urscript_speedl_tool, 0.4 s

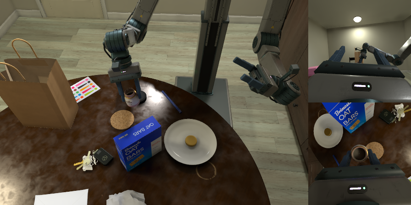R -106 678 579, 17 89 -43, -98 15 -9, 51. L 268 545 574, -86 -50 9, 1 16 99, 90. Camera 820, -2 78 63, 100 3 0

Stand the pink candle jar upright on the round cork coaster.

speedl(in_tool([-0.075, 0.079, 0.143, -0.17, -0.05, -0.09]), a=5) # right
rq_move(148) # right
speedl(in_tool([0.000, -0.001, 0.001, 0.00, 0.00, 0.00]), a=5) # left
rq_move(45) # left
